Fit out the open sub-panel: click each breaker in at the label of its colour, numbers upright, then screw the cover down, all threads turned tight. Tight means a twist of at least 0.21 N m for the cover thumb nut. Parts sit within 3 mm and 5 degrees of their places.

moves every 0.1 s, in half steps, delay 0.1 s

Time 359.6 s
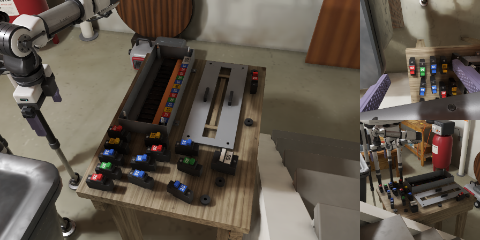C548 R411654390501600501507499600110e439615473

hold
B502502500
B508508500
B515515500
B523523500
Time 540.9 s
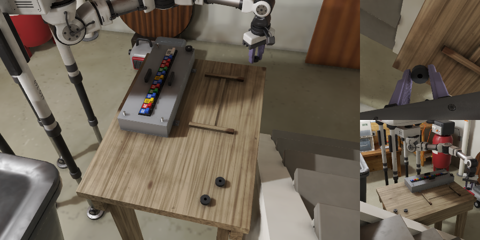C548 R567698503501600501414501449029e481641529

R410478528498414502500
R398498533498402502500
R398502533498400502500e428488586
R398502533498400502500
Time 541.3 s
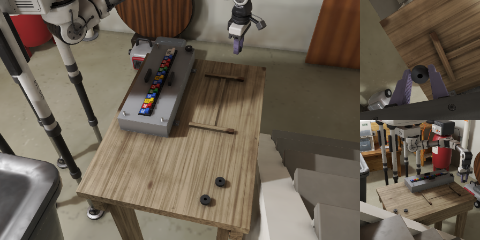C548 R545692510501600501469501405029e465633551

R396502532498400502500
R396502532498398502500
R398504531498398502500
R398502531498400502500
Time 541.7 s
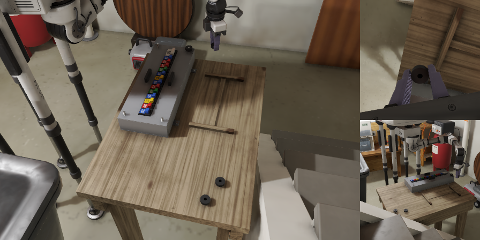C548 R526692516501600501534500406029e451630562

R396502532498400502500
R396502532498398502500
R398502533498398502500
R398500531500400500500e399474523
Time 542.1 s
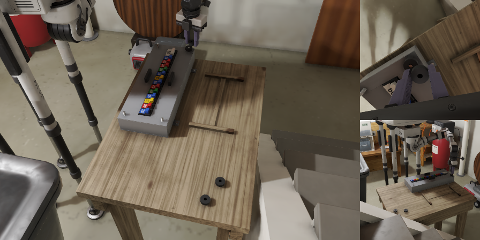C548 R503693523501600500589500455029e431623572

R398500531500400500500e394504526
R402502531498402502500e395508520
R408502530498408502500e396492508
R421500525498422502500
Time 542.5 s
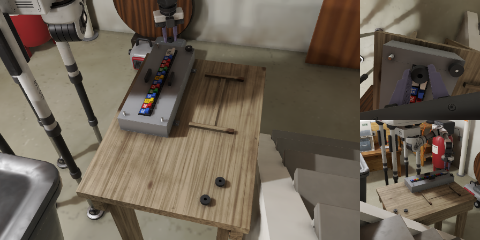C548 R482693530501600501596499527029e408621577

R437502519500440500500
R464510512500462500500
R483516506500482502500
R496512502
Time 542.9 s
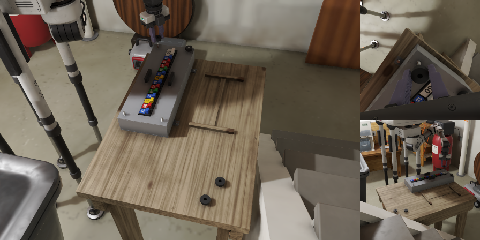C548 R470695534500600501578499562029e392618576

R500506500
hold
hold
R500506500500496498500
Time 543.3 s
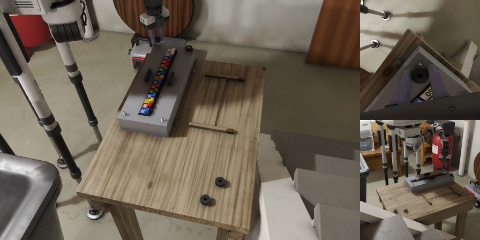C548 R470695534500600501578500562029e393618576

R500512500500492500500
R500514500500492500500
R500514498
R498514498500498500500
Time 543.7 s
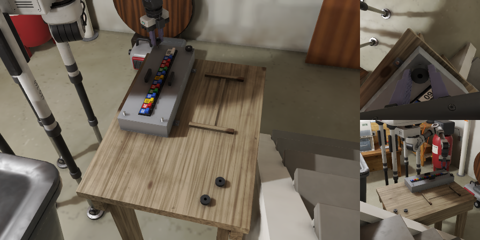C548 R470698534500600501575499566029e393618576

R500512500
hold
hold
hold
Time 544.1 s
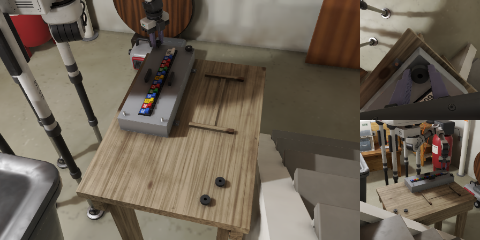C548 R470700534500600501575499566029e394619576

R500504500
R500508500
R498510498
R498510498500508500500
R498510498500550500500
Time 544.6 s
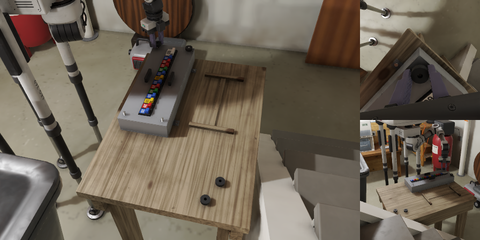C548 R470701534500600501575499567029e394619577

R498510498500594500500
R498510496500616502500
R498510496500620502500e501534510
R498510496500620500500
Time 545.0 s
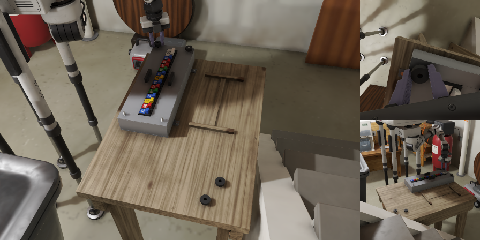C548 R470701534501600501599499515029e394622578

R498510496500622500500
R498510496500622502500
R498510496500620502500
R498510496500620500500
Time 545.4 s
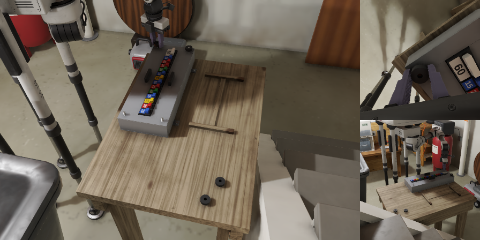C548 R470701534500600501566501425029e394628579

R498510496500622500500
R496510496500622502500
R496510496500622502500e502528504
R496510496500620502500e502528504
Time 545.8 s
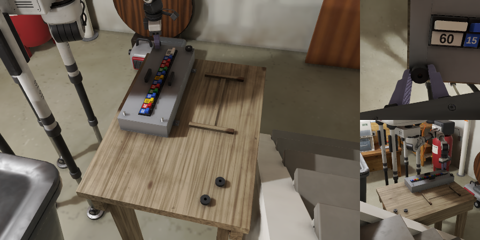C548 R470701534501600501482501402029e393633580

R496510496500620502500e500522504
R496510496500622502500e502520502
R496510496500622502500e502522502
R496510496500620502500
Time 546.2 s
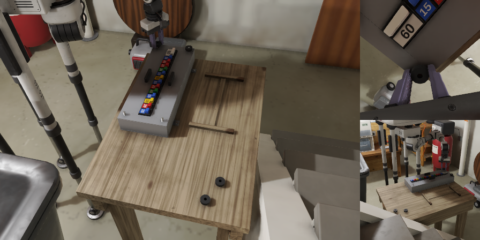C548 R470701534501600501418502443029e393635580

R496510496500620502500
R496510496500622502500
R496510496502622502500
R496510496502622502500
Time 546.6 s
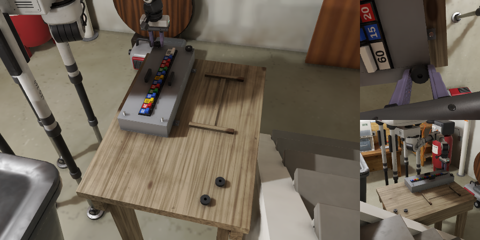C548 R470701534501600501404501528029e393638581

R496510498500620502500
R496510498500620502500
R496510498500622502500
R498510496500622502500
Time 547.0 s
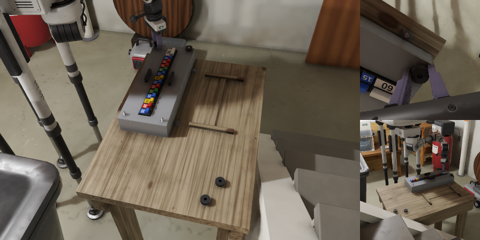C548 R470701534501600501461499592029e393640581

R498510496500614502510
R498510498500578502507
R498510498500540502500
R498510498500516502500
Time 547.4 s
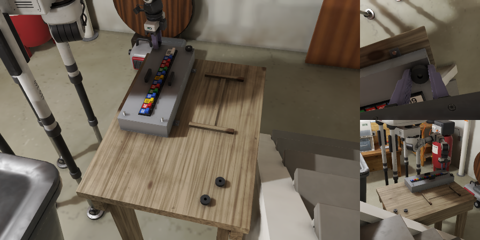C548 R470701534501600501536499593029e393642581

R500504498
hold
hold
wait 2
R500496500500450500500e498504502
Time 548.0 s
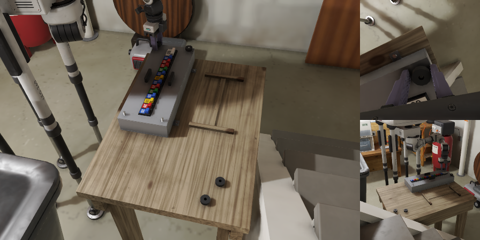C548 R470702533500600501543499590036e394643581

R500494500500402500500
R500496500500384500500
R500500500500382500500
R500500500498380500500
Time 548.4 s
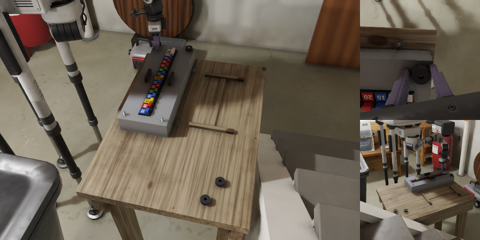C548 R470701533500600501486499599036e394642581

R498500500498382500500
R498500500500382500500
R500500500500382500500
R502500500500380500500
